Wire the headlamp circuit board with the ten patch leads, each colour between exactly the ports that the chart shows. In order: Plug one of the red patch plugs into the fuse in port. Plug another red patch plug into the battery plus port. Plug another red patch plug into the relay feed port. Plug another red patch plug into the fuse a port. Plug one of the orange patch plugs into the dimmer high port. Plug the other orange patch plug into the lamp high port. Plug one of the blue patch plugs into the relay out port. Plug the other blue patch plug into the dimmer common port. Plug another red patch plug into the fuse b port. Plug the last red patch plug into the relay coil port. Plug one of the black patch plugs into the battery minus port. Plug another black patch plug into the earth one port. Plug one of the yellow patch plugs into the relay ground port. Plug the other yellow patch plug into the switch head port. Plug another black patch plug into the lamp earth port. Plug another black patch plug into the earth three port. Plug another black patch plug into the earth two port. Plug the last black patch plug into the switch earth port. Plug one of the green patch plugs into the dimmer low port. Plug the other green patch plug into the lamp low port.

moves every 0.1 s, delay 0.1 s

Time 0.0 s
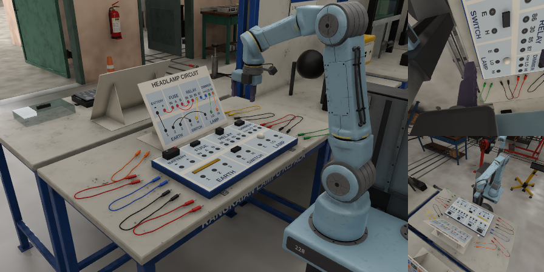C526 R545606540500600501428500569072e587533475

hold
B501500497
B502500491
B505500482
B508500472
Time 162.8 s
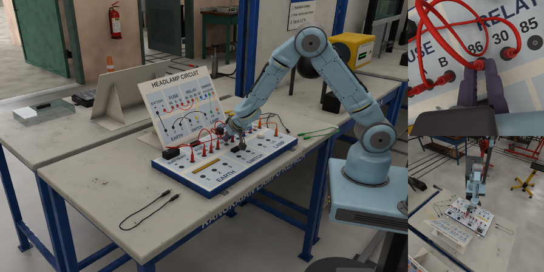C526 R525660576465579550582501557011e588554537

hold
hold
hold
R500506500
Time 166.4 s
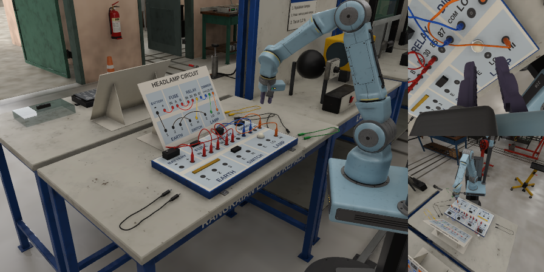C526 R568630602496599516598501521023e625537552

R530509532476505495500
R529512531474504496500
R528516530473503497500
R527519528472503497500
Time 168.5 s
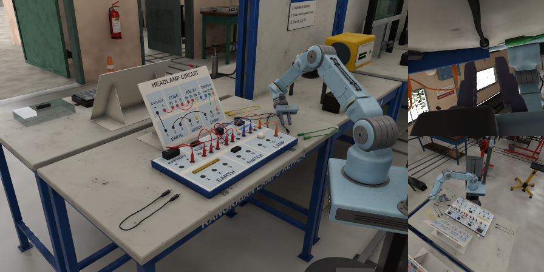C526 R598668626507559420600500509023e625585614

R502512491
R501510496e502504503
R501507498
R501504500
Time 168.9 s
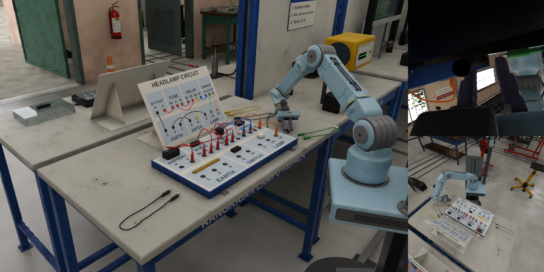C526 R599672622507559420600500509023e625585614

R499502500
hold
R499501500500500500477
hold
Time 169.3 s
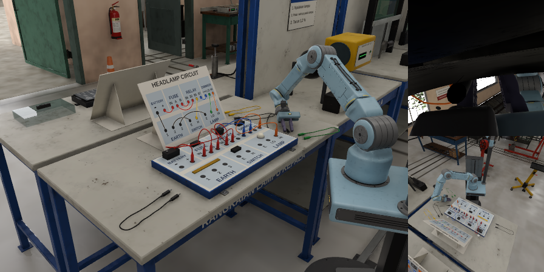C526 R600673622507559419600500508023e625586614

hold
R499501500
hold
hold
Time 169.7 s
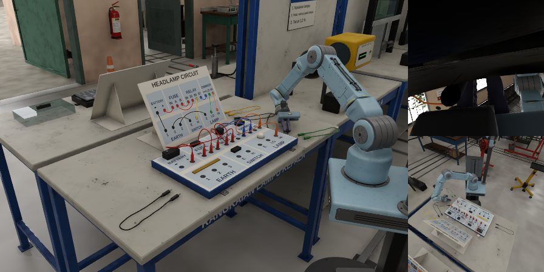C526 R600673622507559419600499508011e625586614

hold
hold
R498491499
R496479498
R493463497502499501500
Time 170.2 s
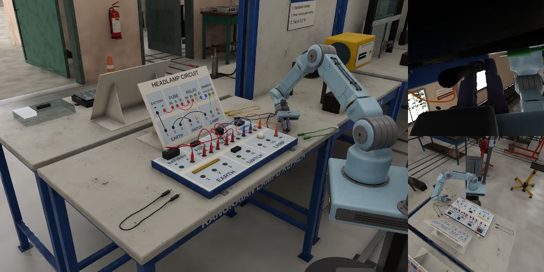C526 R599670622507559419600500508011e625585614

R491453496504498501500
R490444495507496500500
R490441495510495501500
R490439495511494502500
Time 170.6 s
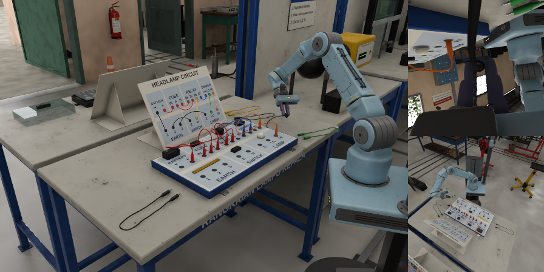C526 R595649620509566425599500512011e625571605

R491440495512494502500
R492441495513494502500
R493440495514493503500
R495439495515492504500
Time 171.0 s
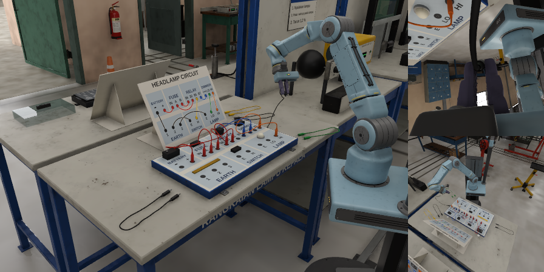C526 R592626618513578438598500520011e627554588

R497440496516492504500
R501441495515493504500
R504440494516492505500
R509445492515492506500
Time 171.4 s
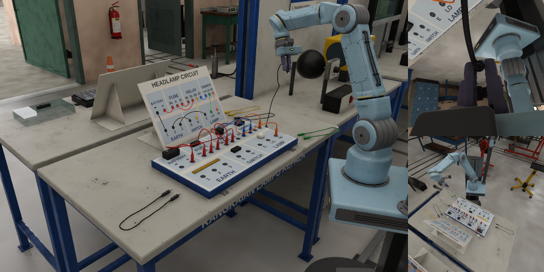C526 R591596615513592463595500533011e631542572

R513447490515492506500
R514452487515493507500
R512458484514493507500
R509461481514493507500
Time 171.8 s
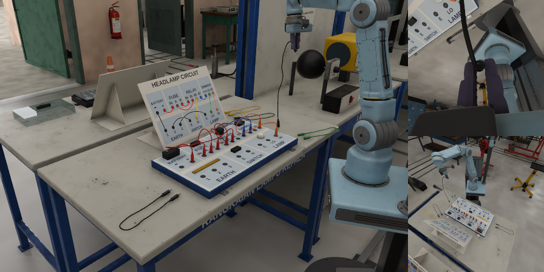C526 R596574610506599486590501544011e639534554

R507462477514493507500
R503463473513494507500
R500463471511494507500
R497462466510494506500
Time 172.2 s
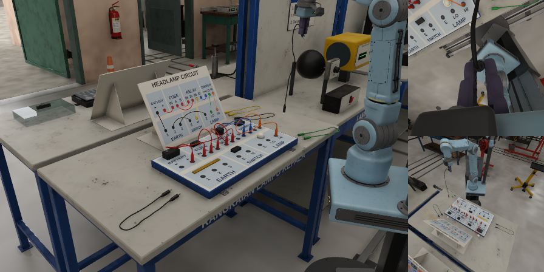C526 R599557599496600506585500553011e646530536

R493463463509495506500
R487470460507496505500
R483478457504497503500e504501479
R476487455
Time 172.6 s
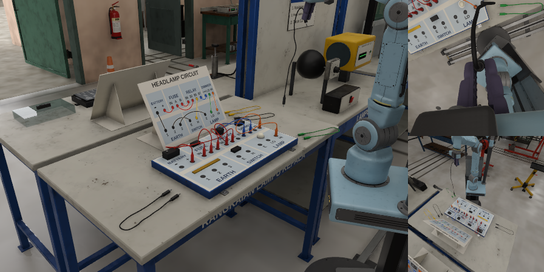C526 R595542582487597518581500559011e652530523

R470494455
R466498456
R466500457
R467500461
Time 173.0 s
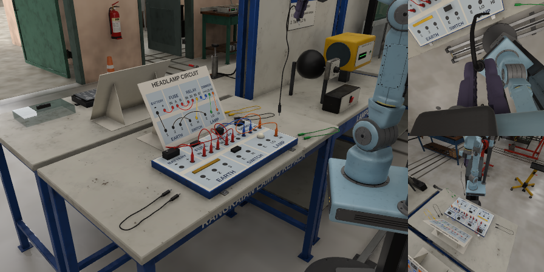C526 R582540562487597519581499559011e651530520

R469500465
R473500469
R476500472
R479500476
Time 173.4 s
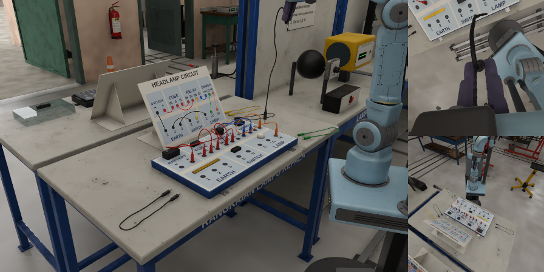C526 R569540547487597519581499559011e646530526

R482501480
R485500483
R488500486
R492500491
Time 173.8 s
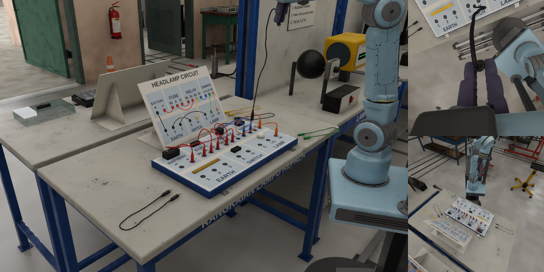C526 R561540538486597519581500559011e639531532

R495500494
hold
R499500499
hold
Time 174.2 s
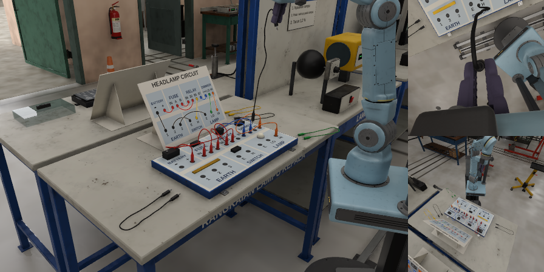C526 R559540536486597519581500559011e636531533

hold
hold
hold
hold
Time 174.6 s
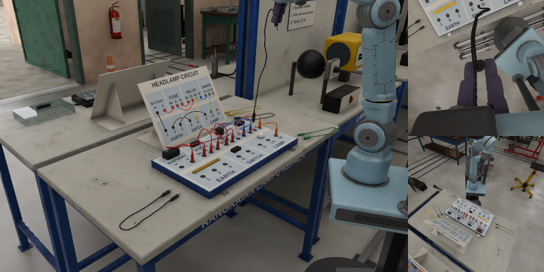C526 R559540536486597519581500559011e636531533

hold
hold
hold
hold
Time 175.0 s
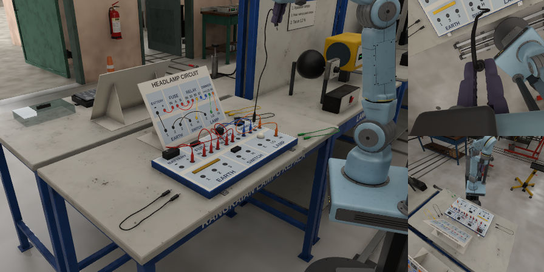C526 R559540536486597519581500559011e636531533

hold
hold
hold
hold
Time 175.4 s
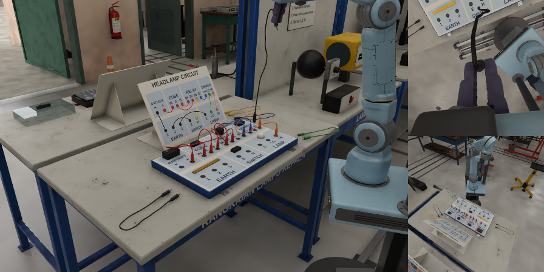C526 R559540536486597519581500559011e636531533

hold
hold
R500507500
R500515501
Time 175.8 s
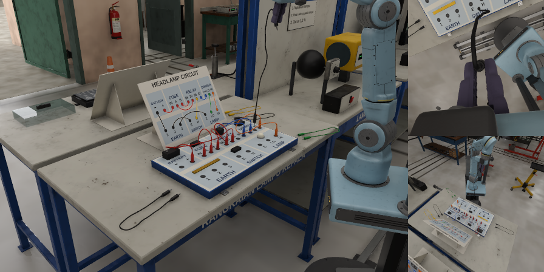C526 R559540536486597519581500559011e636531533

R500524501
R499532501
R497543500
R495549498
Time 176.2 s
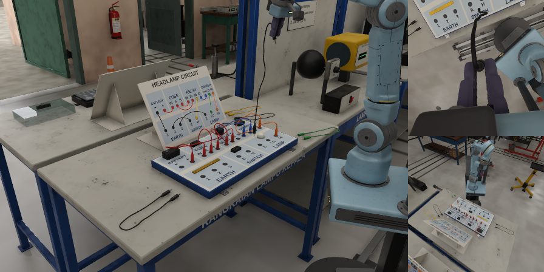C526 R559553537486597519581500559011e641530529

R492552495
R489554491500499501500
R484552484500497501500
R481547479501496501500e481502518
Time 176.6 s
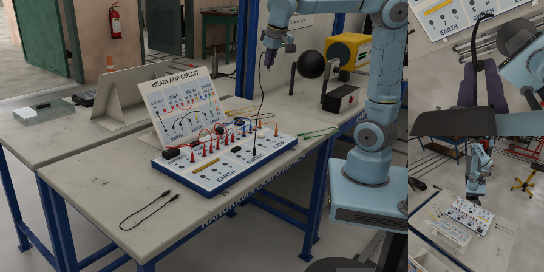C526 R554576534486597519580500560011e643530527

R478546477502495501500
R476545477502495502500
R474546475503495503500
R472544477504495504500
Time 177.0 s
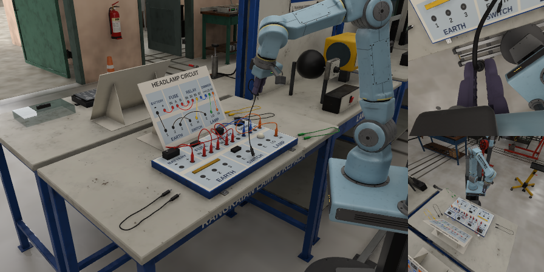C526 R544596525482596521576499566011e632532537

R465540484505496505500
R456535493505497505500
R450527502504498504500e449525511
R447522507503498504500e451528509
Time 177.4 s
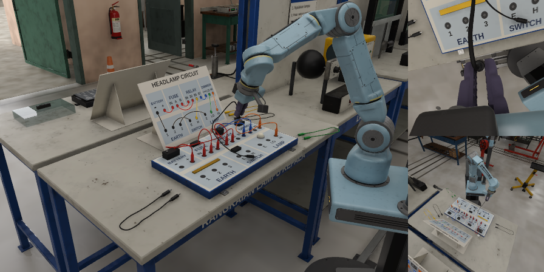C526 R528613519475593526572500570011e612539542

R445520511503499504500e455529505
R445519511504499504500e456530501
R445519512504499504500
R446520512504499504500
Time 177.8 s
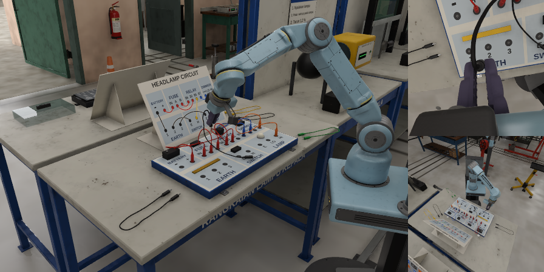C526 R505621524470591530571500571011e592552545

R450524511505499505500
R454531511506499506500
R468540508506499507500e474530496
R482547505506499507500e480524498
